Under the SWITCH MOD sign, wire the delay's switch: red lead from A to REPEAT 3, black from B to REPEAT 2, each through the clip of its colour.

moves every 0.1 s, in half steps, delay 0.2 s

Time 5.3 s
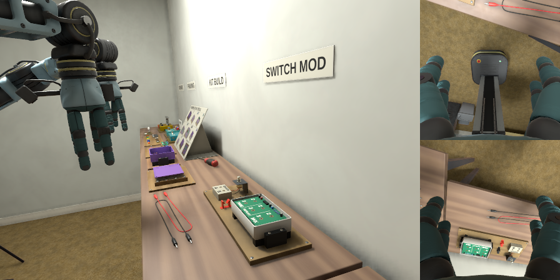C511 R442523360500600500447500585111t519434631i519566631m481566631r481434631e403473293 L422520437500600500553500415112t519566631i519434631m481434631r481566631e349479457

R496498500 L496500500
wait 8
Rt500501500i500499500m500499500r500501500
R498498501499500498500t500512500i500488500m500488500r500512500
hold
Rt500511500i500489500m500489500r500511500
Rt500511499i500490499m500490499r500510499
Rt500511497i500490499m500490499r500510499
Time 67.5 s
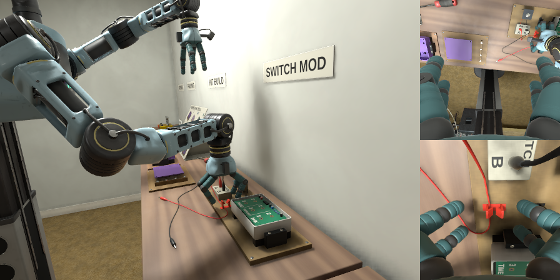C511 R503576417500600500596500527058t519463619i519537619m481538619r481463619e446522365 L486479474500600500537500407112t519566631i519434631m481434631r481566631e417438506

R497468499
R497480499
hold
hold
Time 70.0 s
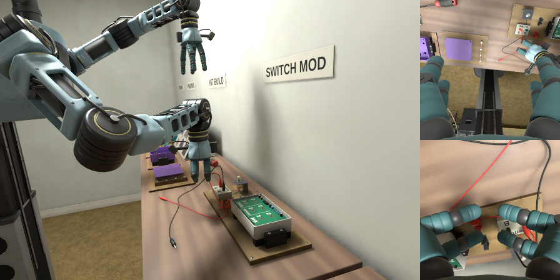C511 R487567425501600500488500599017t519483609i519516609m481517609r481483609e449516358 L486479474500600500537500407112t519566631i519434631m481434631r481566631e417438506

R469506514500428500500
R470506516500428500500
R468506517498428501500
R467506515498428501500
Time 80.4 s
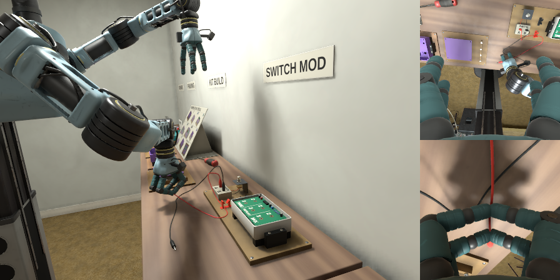C511 R460579436500600500431500428000t519496610i519506611m481505610r481495611e454512361 L486479474500600500537500407112t519566631i519434631m481434631r481566631e417438506

R549448468492480491500
R570452453488472484500
R588456440484466477500
R601460432481462469500
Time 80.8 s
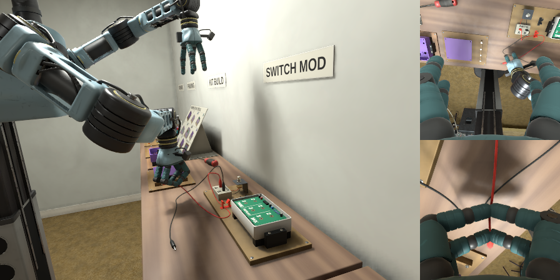C511 R466572432504600498437501423000t519496610i519506611m481505610r481495611e456508358 L486479474500600500537500407112t519566631i519434631m481434631r481566631e417438506

R609462425479462461500
R608462423477464453500
R604462424475466447500
R598462427476470440500
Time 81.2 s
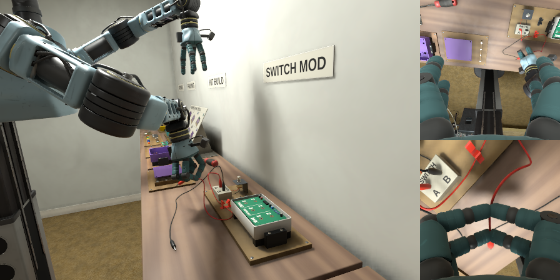C511 R486564418527596489457502410000t519496610i519506611m481505610r481495611e458499350 L486479474500600500537500407112t519566631i519434631m481434631r481566631e417438506

R591462429476474437500
R581464433479480433500
R572466438479482431500
R565470442483484429500
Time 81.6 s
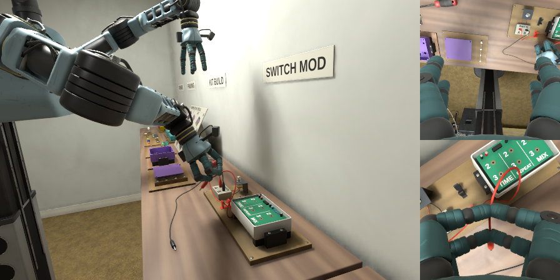C511 R501559407555582484471501404000t519496610i519506611m481505610r481495611e457495344 L486479474500600500537500407112t519566631i519434631m481434631r481566631e417438506

R560472445485486428500
R552476447486490429500
R547480451486492429500
R538488458489492434500
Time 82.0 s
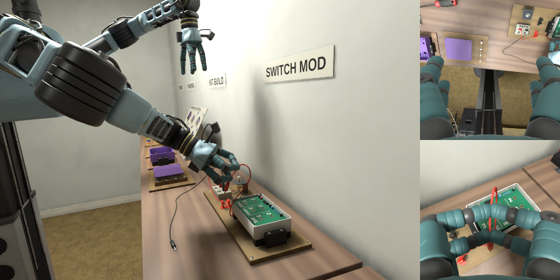C511 R514553397584551483480500402000t519496609i519506611m481505610r481495611e453493338 L486479474500600500537500407112t519566631i519434631m481434631r481566631e417438506

R531496465491492442500
R521502473493494457500
R514506480495498468500
R507508489498498480500
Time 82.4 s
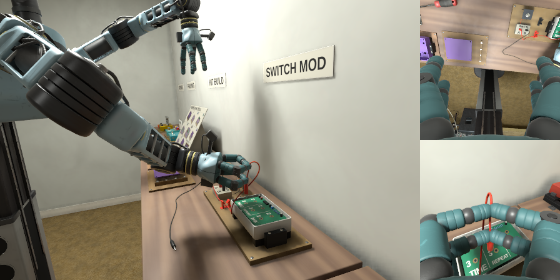C511 R522550389598514485485500401000t519496609i519506611m481505610r481495611e451497338 L486479474500600500537500407112t519566631i519434631m481434631r481566631e417438506

R502510496498500489500
hold
R497502499499500498500
hold
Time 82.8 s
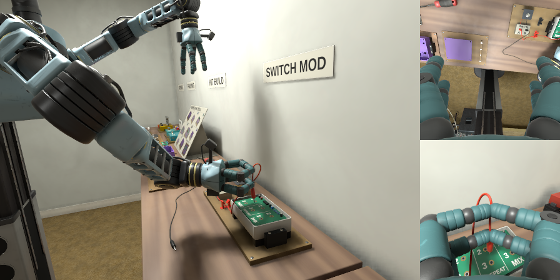C511 R523552387599506485485500401000t519496609i519506611m481505610r481495611e451500340 L486479474500600500537500407112t519566631i519434631m481434631r481566631e417438506

hold
hold
hold
hold
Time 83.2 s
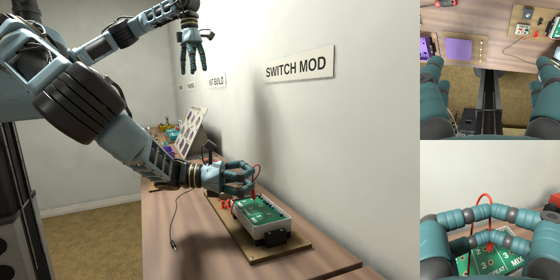C511 R523552387599505485485500401000t519496609i519506611m481505610r481495611e451500340 L486479474500600500537500407112t519566631i519434631m481434631r481566631e417438506

hold
hold
hold
R497502502
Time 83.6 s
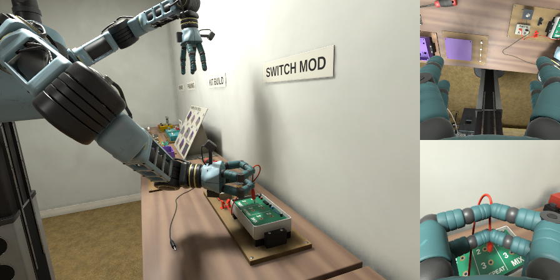C511 R523552387599505485485500401000t519496609i519506611m481505610r481495611e451500340 L486479474500600500537500407112t519566631i519434631m481434631r481566631e417438506

R496508500
R493514500
R491520501
R493520500
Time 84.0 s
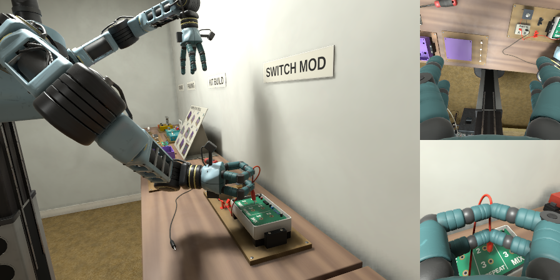C511 R523553387599505485485500401000t519496609i519506611m481505610r481495611e451500340 L486479474500600500537500407112t519566631i519434631m481434631r481566631e417438506

R496518500
R496512500
R497508502
hold
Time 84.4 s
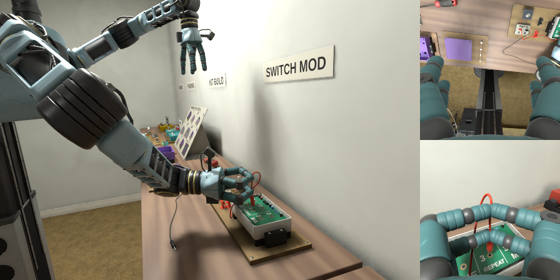C511 R523556387599505485485500401000t519496609i519506611m481505610r481495611e451502341 L486479474500600500537500407112t519566631i519434631m481434631r481566631e417438506

hold
hold
hold
R498500501
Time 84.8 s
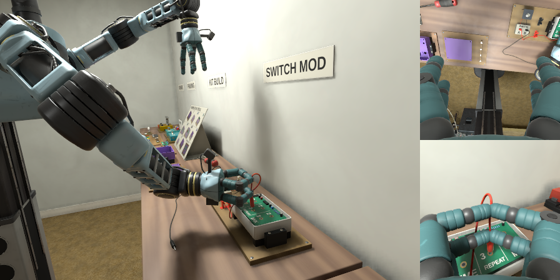C511 R522557387599505485485500401000t519496609i519506611m481505610r481495611e451502342 L486479474500600500537500407112t519566631i519434631m481434631r481566631e417438506

R500502500
R503504501
R503506501
R501508502
R498512501
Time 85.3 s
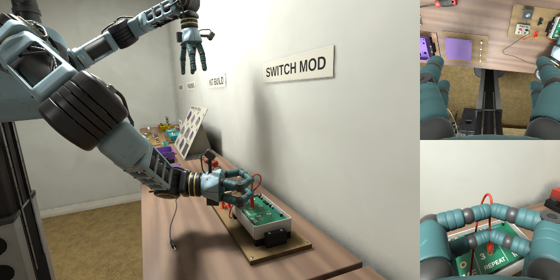C511 R523558387599505485485500401000t519496609i519506611m481505610r481495611e451503342 L486479474500600500537500407112t519566631i519434631m481434631r481566631e417438506

R498514501
R498516501
R498518501
R498520501
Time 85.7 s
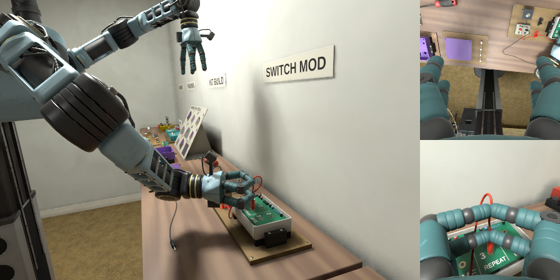C511 R523559387599505485485500401000t519496609i519506611m481505610r481495610e451504343 L485479474500600500537500407112t519566631i519434631m481434631r481566631e417438506

R498522501m500480479
R498522501
R497524499
R500528500t500513488i500479479m500480480r500520480
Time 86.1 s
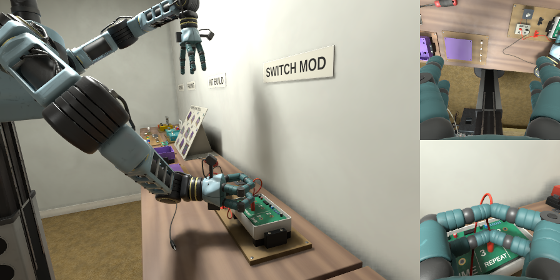C511 R523561387599505485485500401000t519496609i519506611m481505610r481495610e451505344 L485479474500600500537500407112t519566631i519434631m481434631r481566631e417438506

R500532500t500511490i500481482m500482483r500518483
R500538500i500482483m500483484r500516484
R502542499r500517484
R506504499t500510491i500483484m500483485r500516485 L511504498
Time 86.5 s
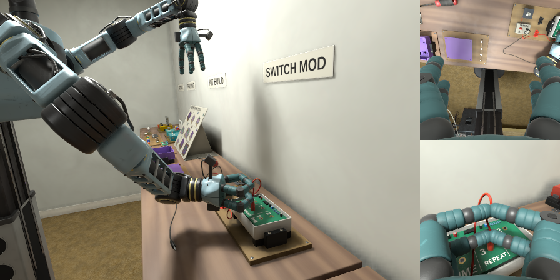C511 R523561387599504485485500401000t519496609i519506611m481504610r481496610e451505345 L484479474500600500537500407112t519566631i519434631m481434631r481566631e418438506

R508506498501500502500t500509493i500485488m500486488r500513488
Rt500507495i500488491m500488491r500511491
R506508499t500505497i500491494m500491494r500508494
Rt500504497i500493495m500493496r500506496
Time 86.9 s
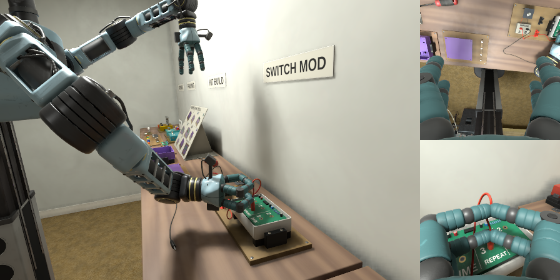C511 R523561387599506485485500401000t519496610i519506611m481505610r481495610e451505344 L484479474500600500537500407112t519566631i519434631m481434631r481566631e417438506

hold
R500500500500500500500
hold
Rm500493496
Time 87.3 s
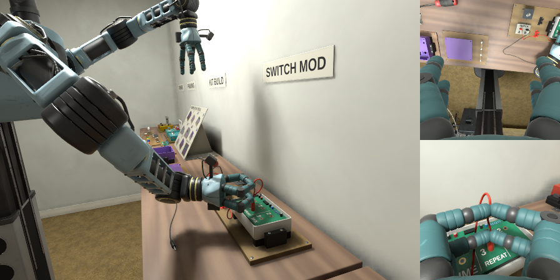C511 R523561387599505485485501401000t519495610i519506611m481505610r481495610e451505344 L485479474500600500537500407112t519566631i519434631m481434631r481566631e417438506

hold
R498498501500500500500
hold
hold
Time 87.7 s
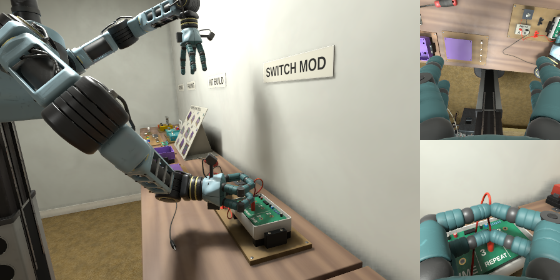C511 R523561387599506485485501401000t519495610i519506611m481506610r481495610e451504344 L486479474500600500537500407112t519566631i519434631m481434631r481566631e417438506

Ri500492494m500492495r500508495
Rt500505496i500491493m500492494r500508494
R498498501i500490493m500491494r500509494
Rt500506496i500490492m500490493r500509493
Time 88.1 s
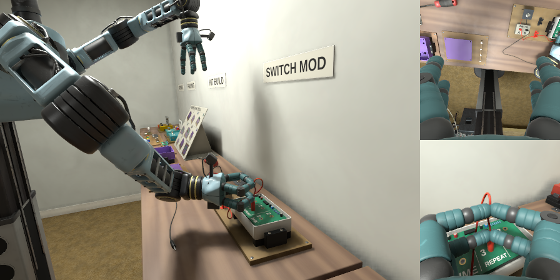C511 R523560387599506485485501401000t519495610i519506611m481506611r481495611e451504343 L486479474500600500537500407112t519566631i519434631m481434631r481566631e417438506

Rt500506495i500489491r500510492
Rt500507495m500489492r500511492
R498502501t500506495m500490492r500510492
R502508499499498498500t500499498i500497495m500498496r500502496
R504512500498498497500t500490499i500508497m500509498r500491498
R504512500t500487499i500514498m500514499r500486499
Rt500488500m500515500r500485500
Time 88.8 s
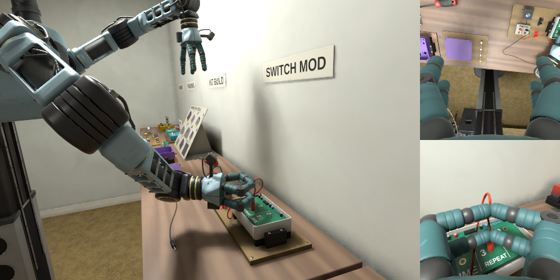C511 R523561387599506485485500401000t519494609i519506610m481506609r481494609e451504344 L485479474500600500537500407112t519566631i519434631m481434631r481566631e417438506

Rm500509500r500491500
R494498501m500503500
R488496503r500499500 L494498501
R480496502
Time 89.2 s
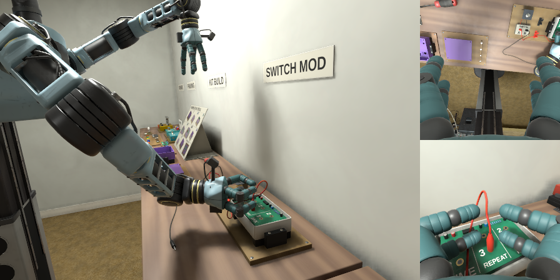C511 R524562387599505486486500401022t519481609i519519609m481520609r481480609e451505344 L486480474500600500537500407112t519566631i519434631m481434631r481566631e417438506

R470494504
R459490506
R447480509
R438470509
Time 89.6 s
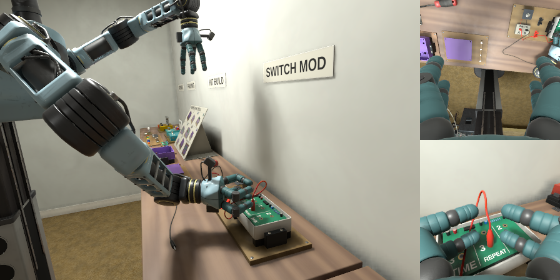C511 R521562388599505486486500401023t519480609i519520609m481520609r481480609e450505343 L486479474500600500537500407112t519566631i519434631m481434631r481566631e417438506

R436464510
R444464508
R457470507
R472478503
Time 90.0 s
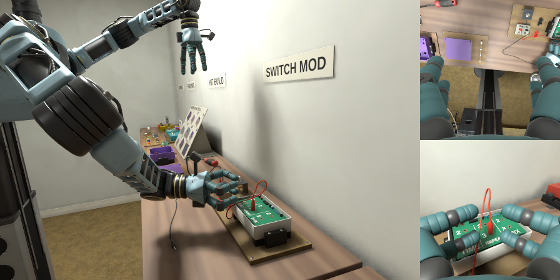C511 R512558389599505486486500401023t519480609i519520609m481520609r481480609e449504340 L486479474500600500537500407112t519566631i519434631m481434631r481566631e417438506

R483488503
hold
hold
hold
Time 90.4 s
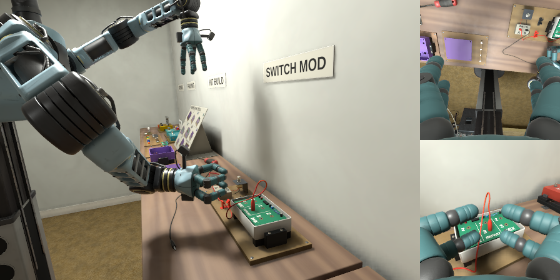C511 R507554390599505486486500401023t519480609i519520609m481520609r481480609e448503338 L486479474500600500537500407112t519566631i519434631m481434631r481566631e417438506

hold
R496500505502500503500t500501500i500499500m500499500r500501500
R493500509503502510500t500504498i500494497m500494497r500506497
R488502514504502519500t500502499i500497499m500497499r500503499
R483504522504504530500t500505498i500492496m500492496r500508496
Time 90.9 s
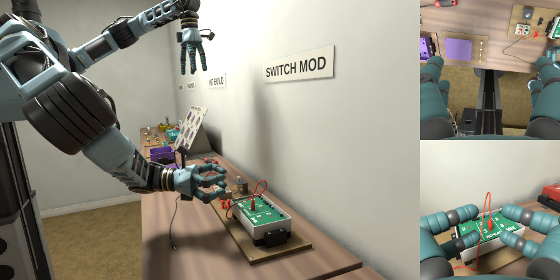C511 R506554390599506486485500401022t519481609i519519609m481519609r481480609e448503338 L486479474500600500537500407112t519566631i519434631m481434631r481566631e417438506

R477508532507506543500t500501500i500499500m500499500r500501500
R471510541510510552500t500504499i500495498m500495498r500505498
R464514549513512560500t500498502i500503503m500503503r500497503
R460514554515516563500t500498502
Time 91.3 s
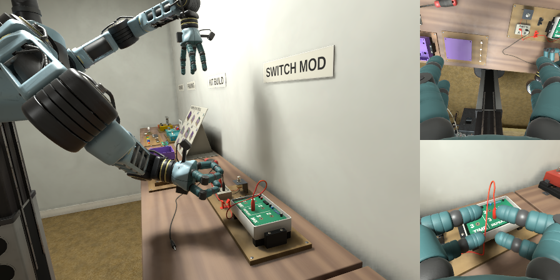C511 R503556394594529482481501402012t519485607i519514606m481513606r481486606e449502338 L486479474500600500537500407112t519566631i519434631m481434631r481566631e417438506

R459516560518518564500
R457516561520522565500
R455518562522526564500
R455518562523530561500
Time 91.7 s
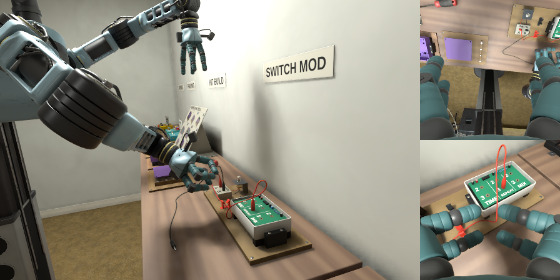C511 R497560404575562478471502404016t519483609i519516609m481516609r481484609e452502343 L486479474500600500537500407112t519566631i519434631m481434631r481566631e417438506

R455518565525536557500
R451518567527540553500
R451518569530544550500
R451518569530548545500
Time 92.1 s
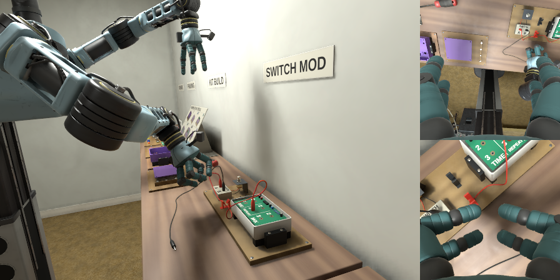C511 R490563413549584477455502411017t519483609i519516609m481516609r481483609e454505349 L486479474500600500537500407112t519566631i519434631m481434631r481566631e417438506

R452520568530552538500
R451520567528556532500
R453520566529558525500
R453520566526562520500
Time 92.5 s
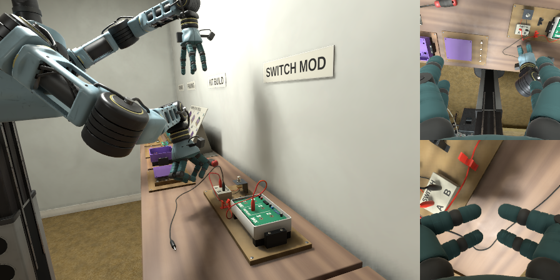C511 R481567425520596483431502428017t519483609i519516609m481516609r481483609e455510358 L486479474500600500537500407112t519566631i519434631m481434631r481566631e417438506

R455518562523562514500
R458518558521560511500
R463514548516552507500
R472512538512544504500
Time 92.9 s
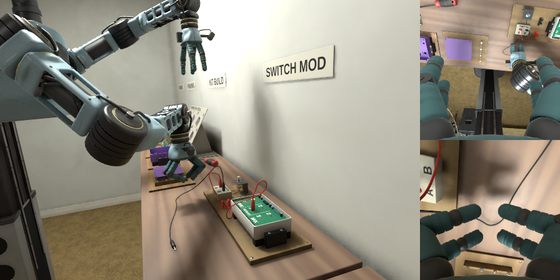C511 R474571436504600493410501457017t519483609i519516609m481516609r481483609e452516365 L486479474500600500537500407112t519566631i519434631m481434631r481566631e417438506

R479508527508532502500
R486506520505522501500
R492502510
hold
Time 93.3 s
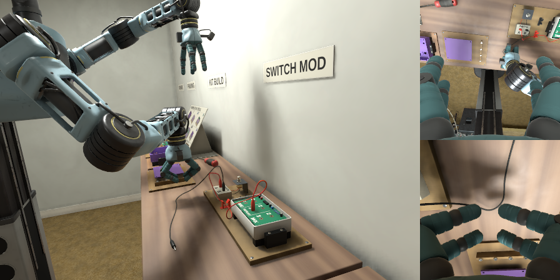C511 R469573443501600500402501482017t519483609i519516609m481516609r481483609e448521369 L486479474500600500537500407112t519566631i519434631m481434631r481566631e417438506

R497498502
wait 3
R496504498
R494512494500502500500
R488524488
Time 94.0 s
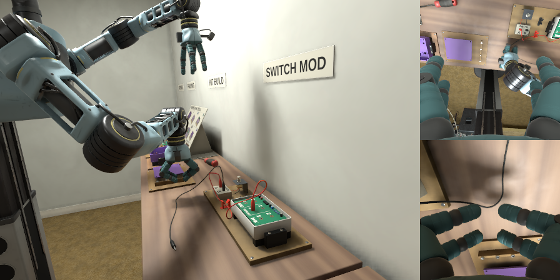C511 R469573443500600500401500484017t519483609i519516609m481516609r481483609e448521369 L486479474500600500537500407112t519566631i519434631m481434631r481566631e417438506

R485536483
R481544481500504500500
R482548478
R483550480500504500500
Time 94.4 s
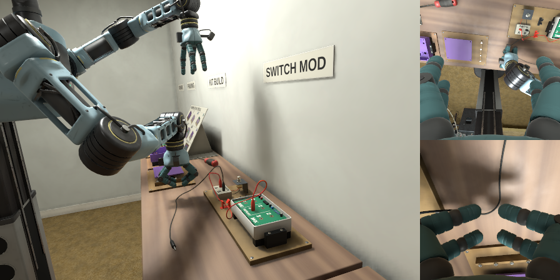C511 R467579441500600500401500485017t519483609i519516609m481516609r481483609e446522367 L486479474500600500537500407112t519566631i519434631m481434631r481566631e417438506

R486548485
R489542490
R494534494
R496524498
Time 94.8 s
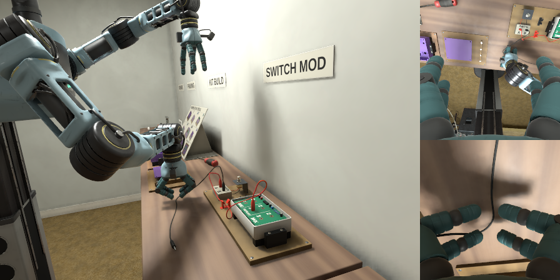C511 R465586438500600500401500487017t519483609i519516609m481516609r481483609e444523365 L486479474500600500537500407112t519566631i519434631m481434631r481566631e417438506

R497516499
hold
R497504499
hold
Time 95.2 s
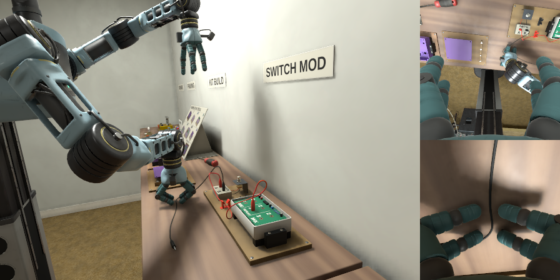C511 R464590438500600500401500487017t519483609i519516609m481516609r481483609e443524365 L486479474500600500537500407112t519566631i519434631m481434631r481566631e417438506

Rm500501500
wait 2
Rt500505500i500495500m500495500r500505500
hold
Rt500505500
Rt500504501i500496501m500496501r500505501
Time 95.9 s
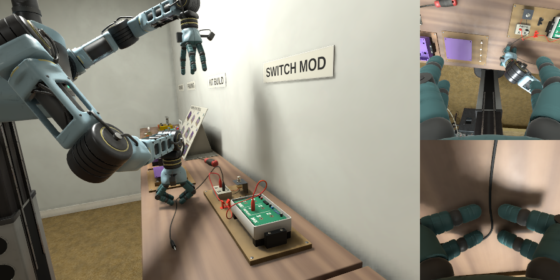C511 R464590438500600500401500487012t519486609i519514609m481515609r481485609e443524365 L486479474500600500537500407112t519566631i519434631m481434631r481566631e417438506

Rt500504501i500496501m500496501
Rt500504501i500496501m500496501r500505501
Rt500505500i500495500m500495500r500505500
Rt500505500i500495500m500495500r500505500
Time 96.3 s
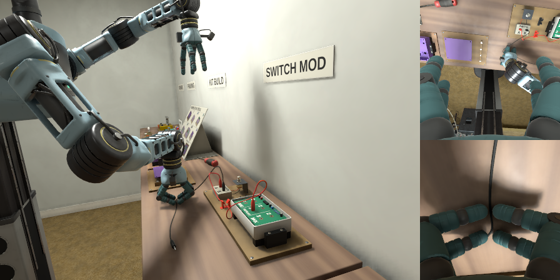C511 R464590438500600500401500487001t519491609i519509609m481509609r481491609e443524365 L486479474500600500537500407112t519566631i519434631m481434631r481566631e417438506

Rt500505500i500495500m500495500r500505500
Rt500505500i500495500m500495500r500505500
Rt500505499i500494499m500494499r500506499
hold
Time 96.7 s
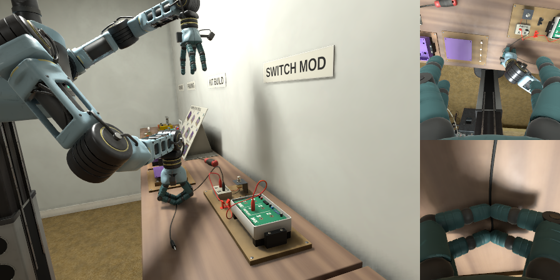C511 R464590438500600500401500487000t519495610i519507610m481506610r481494610e443524365 L486479474500600500537500407112t519566631i519434631m481434631r481566631e417438506

Rt500504497i500495496m500495496r500505496
Rt500509492i500487489m500487489r500513489
Rt500513487i500481481m500481481r500519481
Rt500514486i500479479m500480479r500520479
